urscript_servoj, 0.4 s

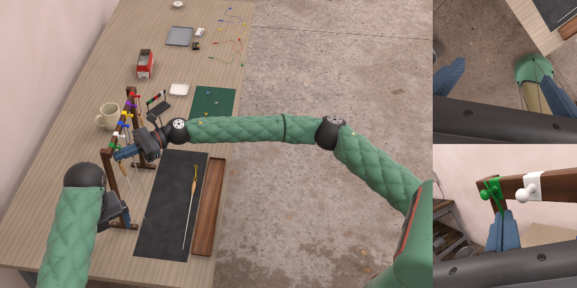R joints 82 6 -81 74 -21 24 -78, 844 400 366, -1 100 0, 100 1 0, 0. L joints 2 111 13 117 115 -93 30, 558 533 440, 0 0 -100, 0 -100 0, 110. Torso joints 713. Camera -73 574 1398, 58 -33 -74, -50 -87 0
servoj([1.4241, 0.0973, -1.4217, 1.2853, -0.3705, 0.4172, -1.3652]) # right
rq_move(254) # right
servoj([0.0402, 1.9304, 0.2223, 2.0499, 2.0040, -1.6221, 0.5247]) # left
rq_move(0) # left
set_torso([0.713])

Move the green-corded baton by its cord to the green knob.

servoj([1.4067, 0.0960, -1.4206, 1.2902, -0.3781, 0.4110, -1.3747]) # right
rq_move(255) # right
